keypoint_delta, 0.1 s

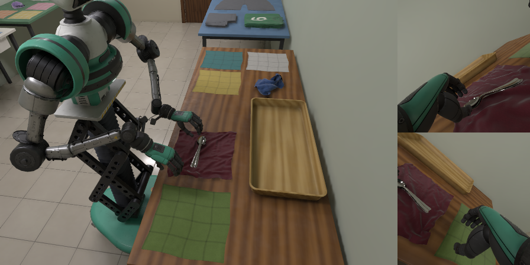R -137 778 685, 9 100 -1, 98 -9 -15, 50, tips 15 14 124, 21 79 125, 4 79 125, -13 80 122, -28 81 110. L -46 839 947, 52 83 -22, -79 56 23, 28, tips 15 -25 124, 21 -68 126, 4 -69 125, -12 -69 122, -28 -71 109. Base. Camera 1680, -2 66 75, 100 3 0

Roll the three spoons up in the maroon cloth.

R500500500504499500495500501t500500500i500499500m500499500r500500500l500500500 L498485508488506504497505502t500502500i500498500m500498500r500498500l500498500
